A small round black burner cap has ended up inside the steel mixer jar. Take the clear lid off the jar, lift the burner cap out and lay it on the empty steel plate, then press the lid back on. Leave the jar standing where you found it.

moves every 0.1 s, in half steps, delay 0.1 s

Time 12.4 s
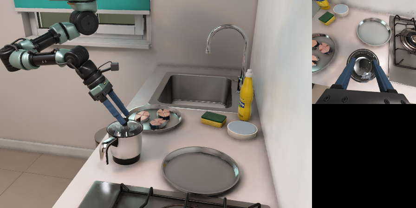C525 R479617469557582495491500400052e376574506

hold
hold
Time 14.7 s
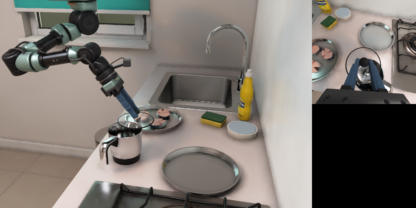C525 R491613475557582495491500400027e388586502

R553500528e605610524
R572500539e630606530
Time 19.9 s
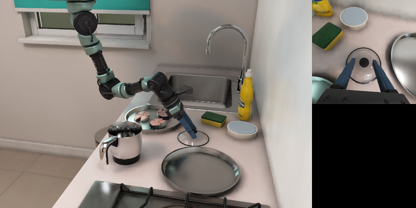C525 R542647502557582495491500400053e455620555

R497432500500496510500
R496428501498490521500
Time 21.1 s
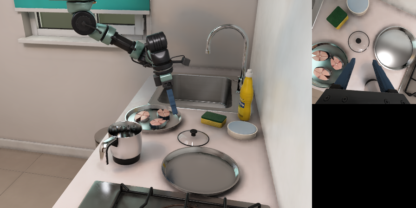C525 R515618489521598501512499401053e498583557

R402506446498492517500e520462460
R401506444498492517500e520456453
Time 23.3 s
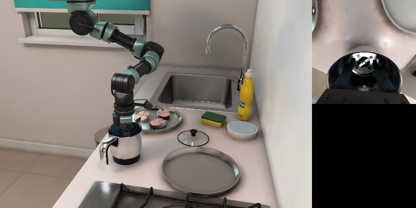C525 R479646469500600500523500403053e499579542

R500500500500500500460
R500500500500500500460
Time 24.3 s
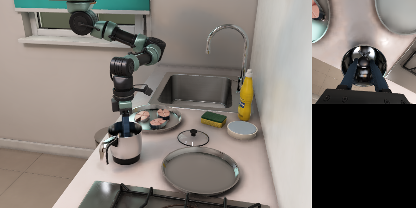C525 R479628469500600499523499403037e502571541

R500454500e508474497
R500486500e503490500
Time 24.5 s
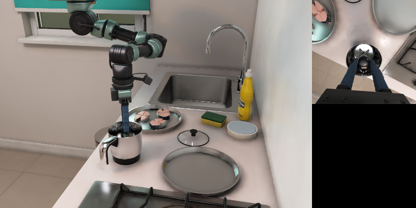C525 R479620469501600500523499403037e503567540

hold
hold
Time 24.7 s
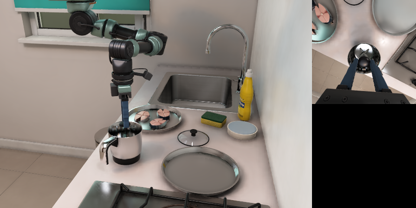C525 R479620469500600500523500403037e503567540

hold
hold
R528500491500504500500
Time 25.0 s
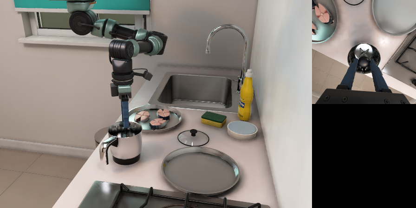C525 R479620469500600500523500403037e503567540

R560498480500510500500
R581498472500514500500
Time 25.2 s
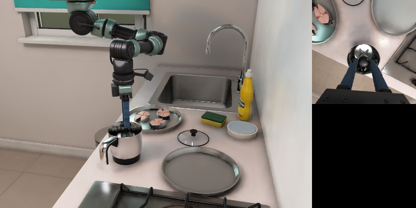C525 R481620469500600500522500402037e503567540

R593500468500516500500
R601498465499518498500
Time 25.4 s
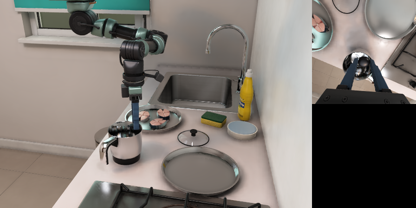C525 R490620465500600500517500401037e503565539

R601500465499520498500
R599510466499524498500e496478461
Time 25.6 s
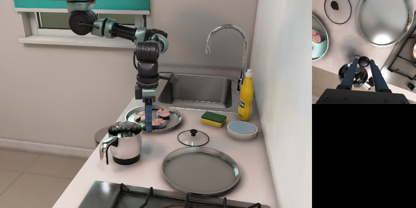C525 R501620461499600500510500401037e503563536

R599520466499526498500
R593538468499520498500
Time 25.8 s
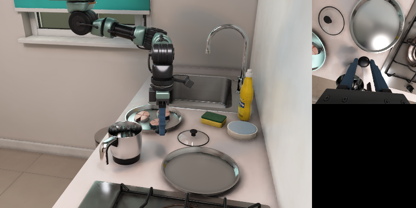C525 R515621457499600500499500400037e502561529

R583558471499512498500
R565578477
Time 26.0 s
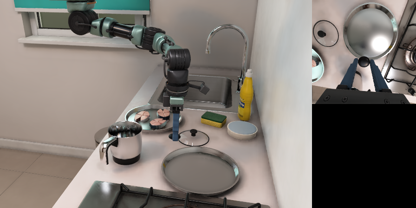C525 R523625454499600500493500400037e500561525

R548590484
R530588490
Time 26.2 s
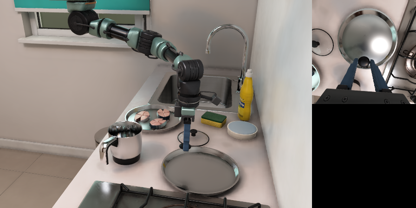C525 R531635451499600500491500400037e494565514

R514576495
R505556496
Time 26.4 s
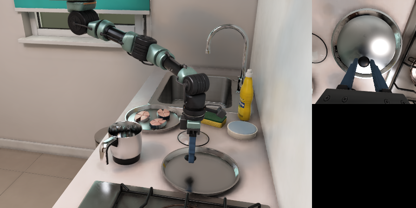C525 R534645450499600500491500400037e490568509

R502536499
R500518500
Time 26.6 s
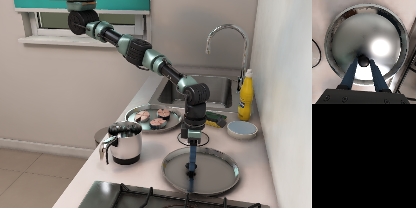C525 R534650450499600500491500400037e487569505

hold
R500500500
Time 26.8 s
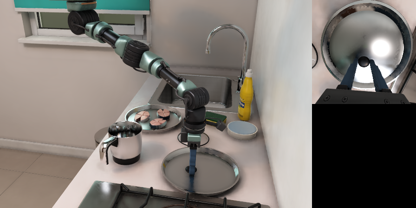C525 R534651450500600500491500400037e486569504

hold
R500500500500500500515
hold
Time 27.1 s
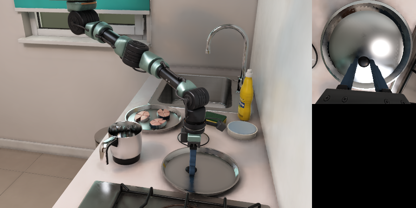C525 R534651450500600500491500400037e486569504

hold
hold
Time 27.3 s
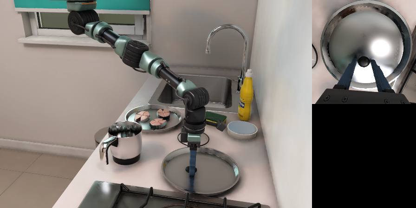C525 R534651450500600500491500400052e486569504

R500496500
R500472500
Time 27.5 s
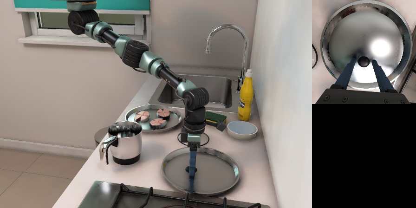C525 R534651450500600500491500400052e486569505

R502446506
R504442525500500497500e554482572
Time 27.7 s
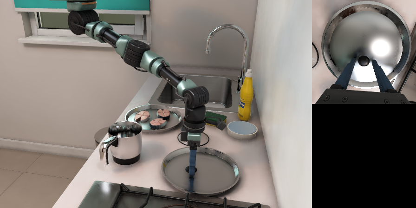C525 R534649450500600500491500400052e488568507

R501450542499500496500
R504466552499500488500
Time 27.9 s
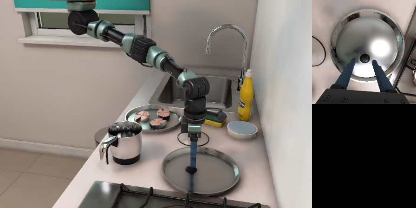C525 R535641453502600500491500400052e497566520

R509484556498500477500
R510496567497500470500
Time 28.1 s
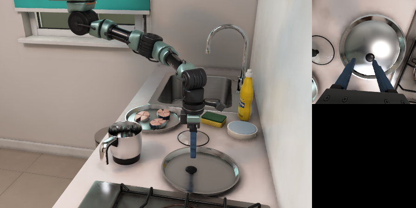C525 R536638459508600499491500400052e501566532

R511502584499500468500
R510502597499500468500e509500616
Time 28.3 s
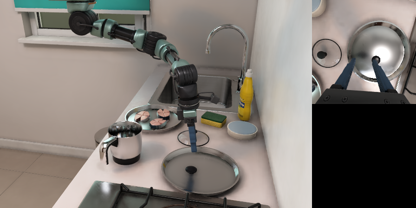C525 R537637465518598498491500400052e503567538

R510502600498502467500e499498616
R511500599498502467500e489500608
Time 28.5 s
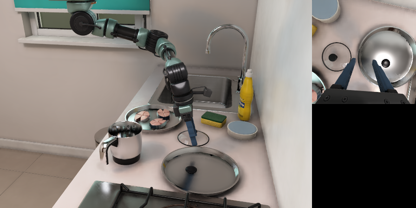C525 R539638479533594497491500400052e504567558

R512500596499500468500e481500599
R509500583500500473500e479500583
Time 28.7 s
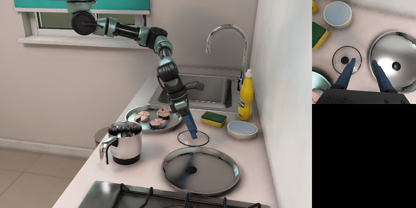C525 R540638490545589496491500400052e502567569

R506500565499500478500e479500563
R504500539499500488500
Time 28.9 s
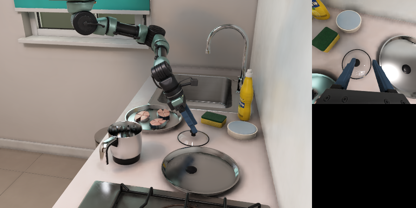C525 R541638499554584495491500400052e499567577

R502500516499500496500
R500500503502500499500
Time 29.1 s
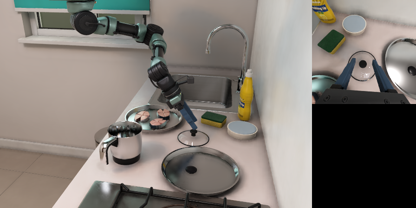C525 R542638502557582494491499400052e498567578

hold
hold
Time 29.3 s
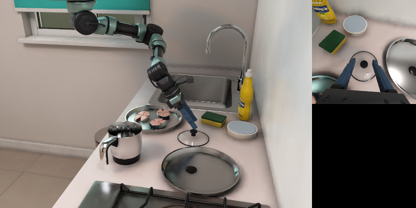C525 R542638503557582495491500400052e498567579

R500524497
R500548497
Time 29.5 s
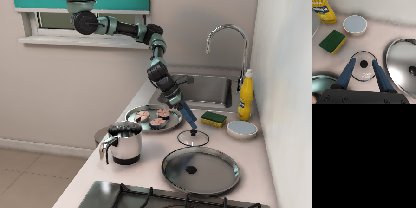C525 R542638502557582495491500400052e498568578

R499548498
R499536498
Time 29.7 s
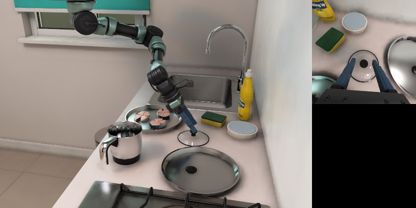C525 R542644502557582495491500400052e498571577

R499520498
hold
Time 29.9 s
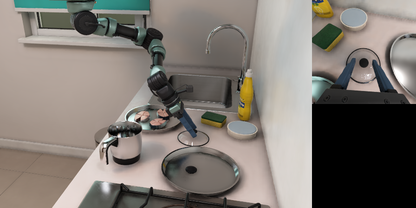C525 R542647502557582495491500400052e498572577

R500500500
hold
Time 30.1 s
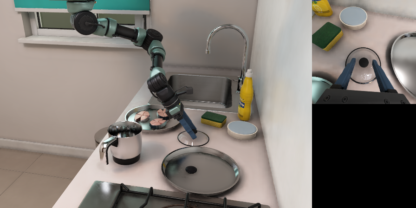C525 R542648502557582495491500400052e498572576

R500500500500500500460
R500500500500500500460
R500500500500500500460
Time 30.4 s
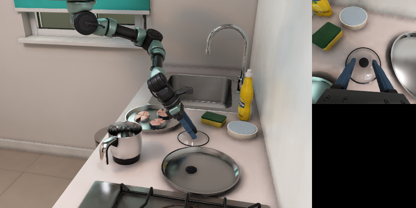C525 R542648502557582495491500400041e498572576

R500500500500500500466
hold
